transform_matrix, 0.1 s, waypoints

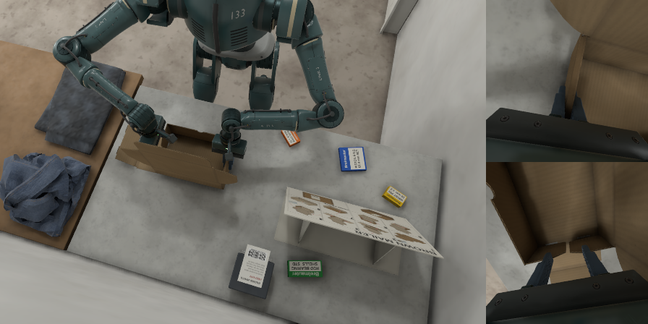R 439 -162 886, 0 0 -100, 100 -4 0, 56. L 453 84 838, 41 -2 -91, -5 -100 0, 8. Base. Camera 807 235 1951, -32 -9 -94, -21 98 -2
right matrix: 0.042 0.999 0.001 0.439 0.999 -0.042 -0.002 -0.162 -0.002 0.001 -1.000 0.886; gripper: 0.056
left matrix: 0.913 -0.047 0.406 0.453 -0.043 -0.999 -0.019 0.084 0.407 0.000 -0.914 0.838; gripper: 0.008
base: 0.000 0.000 0.000

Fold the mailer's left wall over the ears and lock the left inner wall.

right matrix: 0.051 0.999 0.001 0.438 0.999 -0.051 -0.001 -0.163 -0.001 0.002 -1.000 0.881
left matrix: 0.919 -0.051 0.392 0.454 -0.040 -0.999 -0.036 0.086 0.393 0.017 -0.919 0.833; gripper: 0.001
